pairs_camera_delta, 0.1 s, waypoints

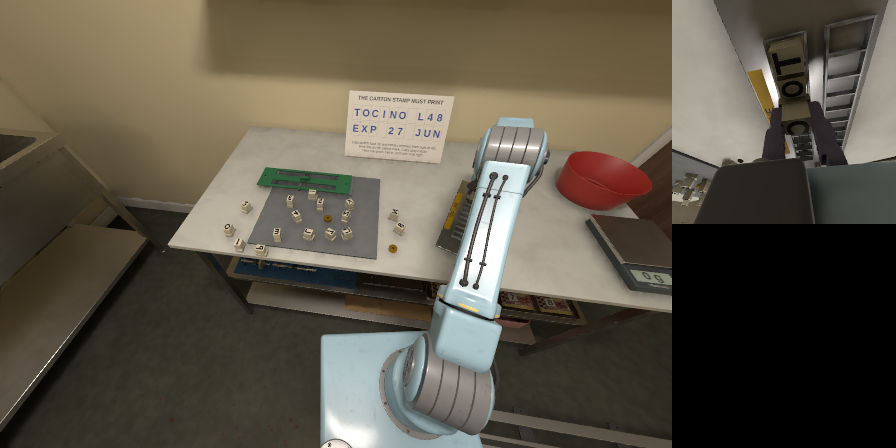R 483 -116 847, -1 63 78, 86 40 -31, 25. Base. Camera 1450, 0 -63 -78

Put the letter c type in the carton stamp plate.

position x=+0 y=+6 z=+8 rotation rx=+0.0 ry=+0.6 rz=+0.5 grip=-25 | base forward=+0 left=+0 turn_left=+0.0
